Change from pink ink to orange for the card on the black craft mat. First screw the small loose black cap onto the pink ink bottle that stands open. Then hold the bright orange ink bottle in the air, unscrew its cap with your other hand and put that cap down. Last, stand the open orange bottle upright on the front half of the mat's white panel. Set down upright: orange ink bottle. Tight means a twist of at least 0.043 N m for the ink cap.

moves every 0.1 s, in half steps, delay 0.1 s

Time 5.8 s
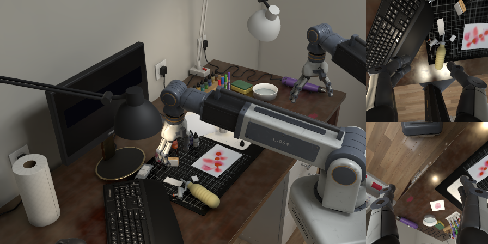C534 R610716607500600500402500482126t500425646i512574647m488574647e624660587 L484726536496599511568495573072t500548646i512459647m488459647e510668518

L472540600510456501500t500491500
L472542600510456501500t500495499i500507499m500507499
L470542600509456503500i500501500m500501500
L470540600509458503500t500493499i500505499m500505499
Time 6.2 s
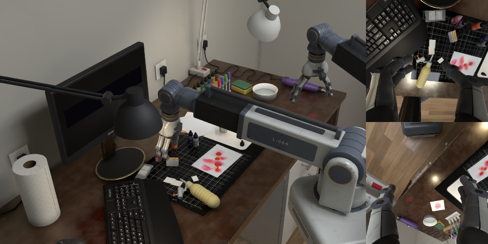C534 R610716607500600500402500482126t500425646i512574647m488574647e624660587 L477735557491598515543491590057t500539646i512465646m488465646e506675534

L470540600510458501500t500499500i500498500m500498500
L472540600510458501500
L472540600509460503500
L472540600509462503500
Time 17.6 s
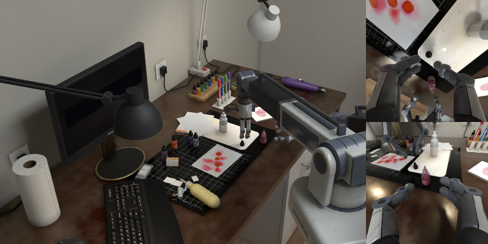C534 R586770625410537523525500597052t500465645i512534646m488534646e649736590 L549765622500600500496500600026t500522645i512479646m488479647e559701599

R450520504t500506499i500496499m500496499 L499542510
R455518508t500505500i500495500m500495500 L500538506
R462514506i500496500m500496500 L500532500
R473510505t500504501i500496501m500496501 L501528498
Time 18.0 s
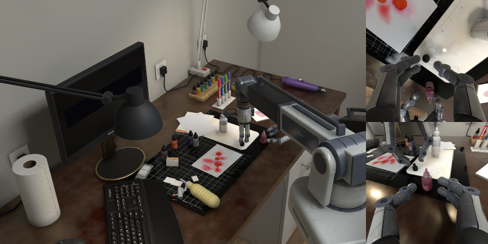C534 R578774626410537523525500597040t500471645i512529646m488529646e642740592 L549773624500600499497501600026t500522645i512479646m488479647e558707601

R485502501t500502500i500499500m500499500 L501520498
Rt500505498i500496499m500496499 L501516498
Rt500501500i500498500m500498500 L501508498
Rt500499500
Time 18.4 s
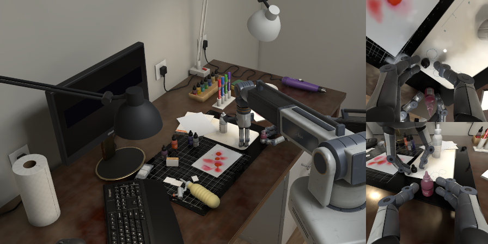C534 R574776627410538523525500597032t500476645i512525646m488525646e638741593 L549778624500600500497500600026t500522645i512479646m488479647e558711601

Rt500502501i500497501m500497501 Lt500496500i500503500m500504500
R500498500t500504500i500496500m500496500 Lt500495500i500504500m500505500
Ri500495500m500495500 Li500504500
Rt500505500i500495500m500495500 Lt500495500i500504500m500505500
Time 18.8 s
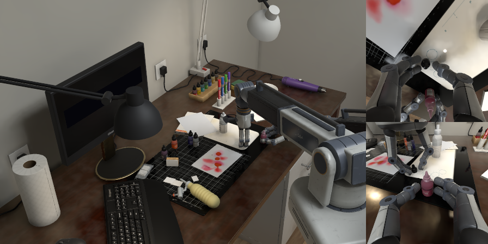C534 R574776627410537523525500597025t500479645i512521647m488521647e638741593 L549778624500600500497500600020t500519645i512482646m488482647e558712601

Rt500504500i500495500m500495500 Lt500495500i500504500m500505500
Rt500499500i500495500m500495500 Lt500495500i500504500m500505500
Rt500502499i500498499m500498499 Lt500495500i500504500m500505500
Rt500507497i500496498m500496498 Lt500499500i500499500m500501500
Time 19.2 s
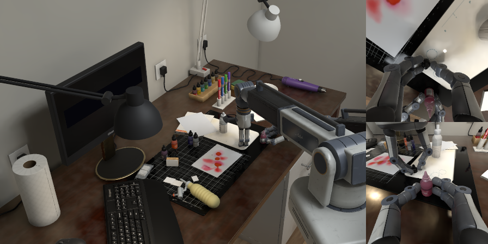C534 R574776627410537523525500597021t500479646i512517647m488517647e638741593 L549778624500600500497500600012t500515646i512485647m488486647e558712601

Rt500509497 Lt500496498i500502499m500503499
Lt500493497i500504498m500505498
Rm500495498 Li500505498
Rt500506498i500495498 Lm500505498
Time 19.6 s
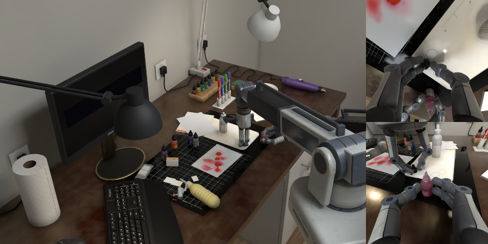C534 R574776627410538523525500597020t500481645i512518647m488518647e638741593 L549778624500600500496500600011t500514645i512486646m488487647e558712601

hold
Li500504499
hold
hold
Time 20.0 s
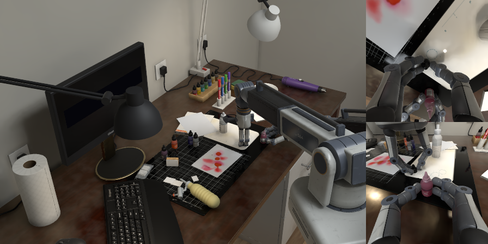C534 R574776627410538523525500597019t500481645i512518646m488518646e638741593 L549778624500600500497500600010t500514645i512486646m488487647e558712601

L501490498
L503478499
L508450501
L516428501
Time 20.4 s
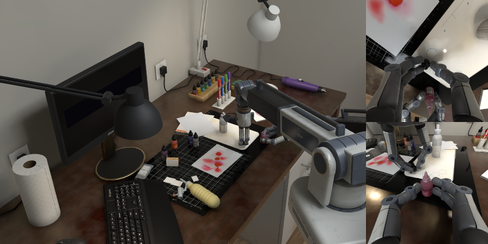C534 R574776627410538523525500597019t500481645i512518646m488518646e638741593 L549776624500600500496500600010t500514645i512486646m488487647e558710601

L534414505
L552418507500502500500
L574444513500506500500
L584476514500508500500
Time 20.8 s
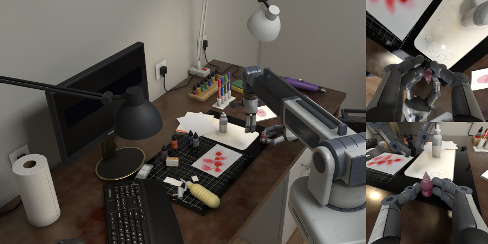C534 R574776627410537523525500597019t500481645i512518646m488518646e638741593 L557760625500600500497500600010t500514645i512486646m488487647e564698601

L578496514500508500500
L560500510
L534500505501502498500
L515498501501502498500
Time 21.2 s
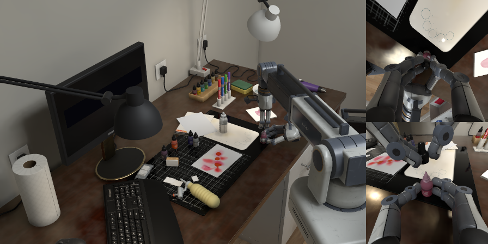C534 R574776627410538523525500597019t500481645i512518646m488518646e638741593 L570759628499600500502500600010t500514645i512486646m488487647e576696604

L503498499
hold
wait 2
L498512499
L498528499
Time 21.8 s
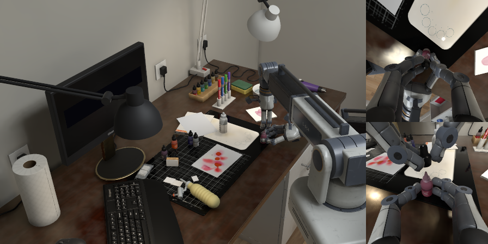C534 R574776627410538523525500597019t500481645i512518646m488518646e638741593 L571760628500600500502500600010t500514645i512486646m488487647e577696604

L498532499
L501524498
L501516498
L501512498
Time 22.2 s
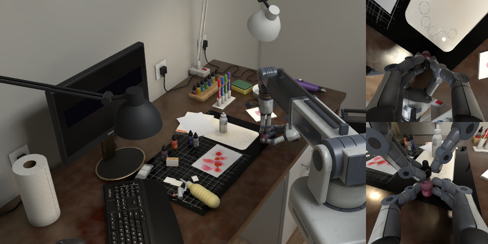C534 R574776627410538523525500597019t500481645i512518646m488518646e638741593 L571765628500600500502500600010t500514645i512486646m488487647e577701604

L501506498500510500500
L503504497500524500500
L503504497500560500500
L503504497500594500500
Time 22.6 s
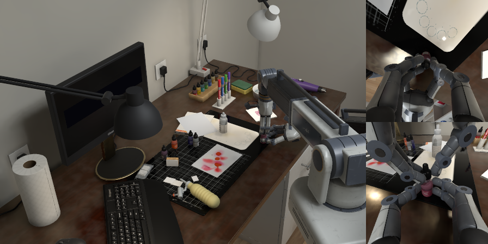C534 R574776627410538523525500597019t500481645i512518646m488518646e638741593 L571767628500600500509500600010t500514645i512486646m488487646e577702604

L503504497499614502500
L503498497501618503500
L501498496500620500500
L499498496500620500500
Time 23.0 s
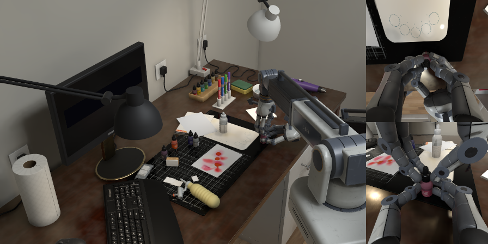C534 R574776627410538523525500597019t500481645i512518646m488517646e638741593 L571767628500600500572500569010t500514645i512486646m488487646e578702604

L499498496500618500500
L499498496500618500500
L499498496500618500500
L499498496500620500500
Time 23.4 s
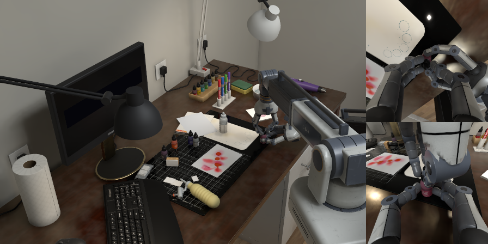C534 R574776627410538523525500597019t500481645i512518646m488517646e638741593 L571767628500600500600500494010t500514645i512486646m488487646e577702603

L499498496500620500500
L499498497499618502500
L497498497500618500500
L497498497500618500500
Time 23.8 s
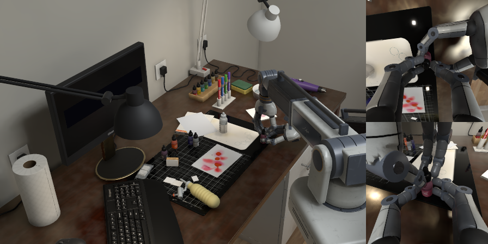C534 R574776627410538523525500597020t500481645i512518646m488517646e638741593 L571767627500600500564500423010t500514645i512486646m488487646e577702603

L496498499500618500500
L498498499502618501500
L498498499500620500500
L498498499500620500500
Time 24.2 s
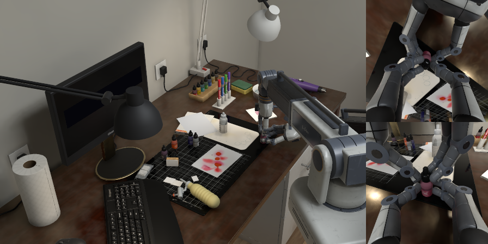C534 R574776627410538523525500597020t500481645i512518646m488517646e638741593 L571768627500600500487500401010t500514645i512486646m488487646e577703603

L497498501499618502500
L499498502502618501500
L499498502500618500500
L500498500500618500500
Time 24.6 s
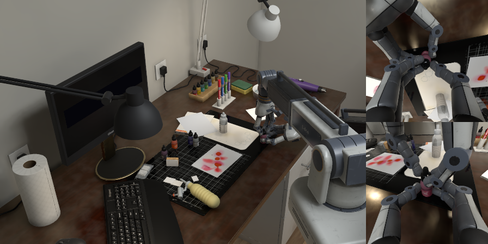C534 R574776627410538523525500597020t500481645i512518646m488517646e638741593 L570768627500600500419500442010t500514645i512486646m488487646e576703603

L500498500499618502500
L502498501502620501500
L502498501500620500500
L502498501500618500500
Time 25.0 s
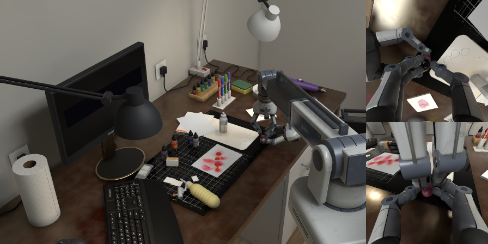C534 R574776627410538523525500597020t500481645i512518646m488517646e638741593 L570768628500600500402500520010t500514645i512486646m488487646e576703604

L502498501499618502500
L502498501502610501500
L503498499500574500500
hold
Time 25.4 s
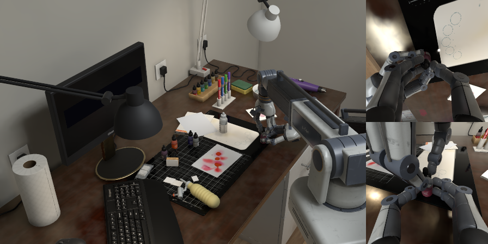C534 R574776627410538523525500597020t500481645i512518646m488517646e638741593 L571768628500600500446500584010t500514645i512486646m488487646e577703604

hold
hold
Rt500511496i500493498m500493498 Lt500497499i500502499m500503499
Rt500516494i500489497m500489497 L501496498t500499500i500501500m500501500
Lt500502500i500498500m500498500
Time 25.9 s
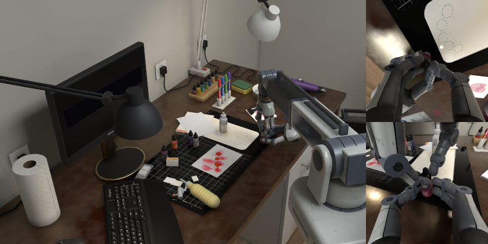C534 R574776627410538523525500597019t500481645i512517646m488517646e638741593 L571768628500600500458500591010t500514645i512486646m488487647e577703604

Rt500516493i500489496 L499494497502494501500t500503500i500497500m500497500
Rm500488496 L499496497502456501500t500504500i500496500m500496500
Ri500488496 L499496497500414500500t500505500i500495500m500495500
L499498497500388500500i500497500m500495500
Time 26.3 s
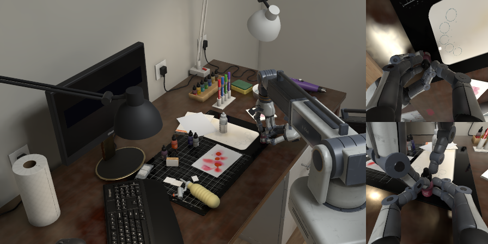C534 R574776627410538523525500597018t500482645i512517646m488517646e638741593 L570767628500600500442500581018t500518646i512483646m488483647e577702604

L499496497500382500500m500497500
L499498496500382500500m500499500
L499498496501382498500
L501498496500382500500
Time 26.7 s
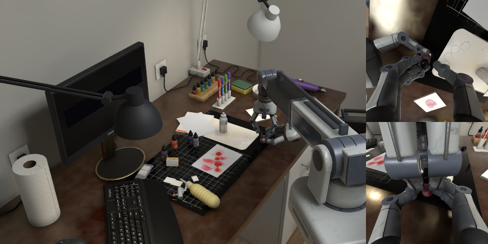C534 R574776627410538523525500597018t500482645i512517646m488517646e638741593 L570768628500600500401500514023t500521646i512480646m488479647e577702604

L501496496500382500500
L503496497500382500500
L501498496500382500500
L503498497500382500500
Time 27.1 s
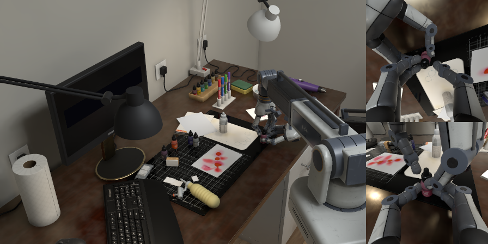C534 R574776627410538523525500597018t500482645i512517647m488517646e638741593 L570767627500600500422500437023t500521646i512480646m488480647e577702603

L503498497500382500500
L503498497502382501500
L503498497502382501500t500495500i500504500m500505500
L503498499502382501500
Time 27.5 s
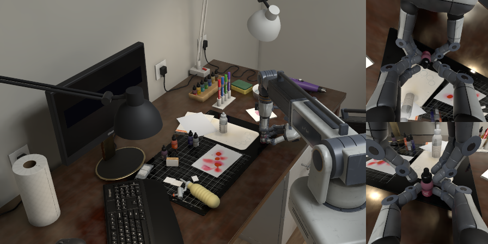C534 R574776627410538523525500597018t500482645i512517647m488517646e638741593 L571768627500600500492500400023t500521646i512481646m488480647e577703603

L503496499501390498500t500495500i500504500m500505500
L503496499501428498500t500495500i500504500m500506500
L501496498500470500500t500495500i500499500m500506500
Lt500499500i500499500m500506500
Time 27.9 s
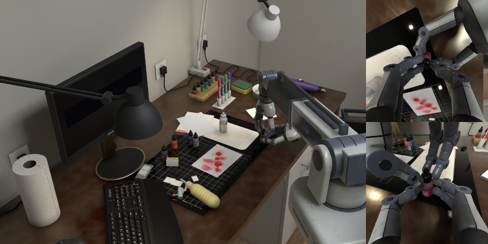C534 R574776627410538523525500597018t500482645i512517647m488517646e638741593 L571768627500600500552500415012t500515646i512484647m488486647e577703603

Lt500496498i500503499m500502499
Lt500491496i500508498m500506497
L501498498500502500500m500505497
L501498498500506500500t500490496m500506497
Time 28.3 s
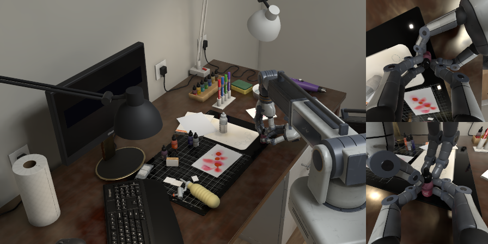C534 R574776627410538523525500597018t500482645i512518647m488517646e638741593 L571768627500600500552500415010t500514646i512485646m488488647e577703603

L501498498500512500500t500489495i500509497m500506497
L501496498500522500500t500488495m500507497
L501496498500544500500
L499496497500574500500i500510497
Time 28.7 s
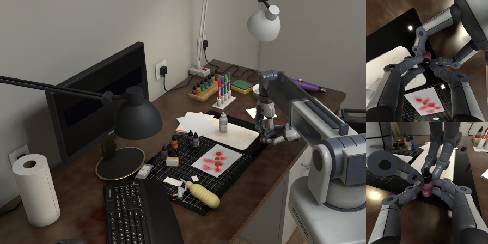C534 R574776627410538523525500597018t500482645i512518647m488517646e638741593 L571768627500600500542500409009t500513645i512485647m488489646e577703603

L498498499500596500500m500506498
L498498499500606500500i500511496m500507497
L498498499500606500500t500487494i500512495m500508497
L499496497500606500500t500485494i500513495m500509497
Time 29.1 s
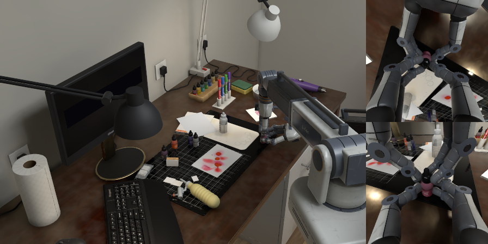C534 R574776627410538523525500597018t500482645i512517647m488517646e638741593 L571768627500600500478500402009t500513645i512485647m488489646e577703603

L498496499500606500500t500485493i500514495m500510496
L498498499500608500500
L500498500500594500500
L501498498500570500500
